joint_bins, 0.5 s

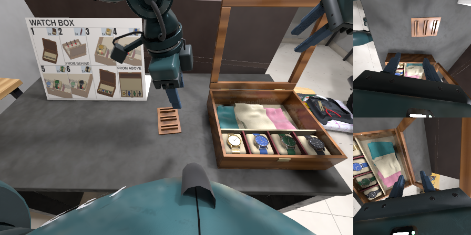R joints 99 54 -67 97 -91 93 -52, 525 -257 283, 43 17 -88, 89 5 45, 42. L joints 134 25 -116 113 -60 61 164, 393 33 196, 15 -18 -97, 99 -1 15, 59. Torso joints 257. Base. Head 6 49. Camera 107 8 432, 66 7 -75, 10 -100 0

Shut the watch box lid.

147 106 128 110 115 142 129 107 144 190 121 167 132 158 96 159 128 128 128 128 128 128
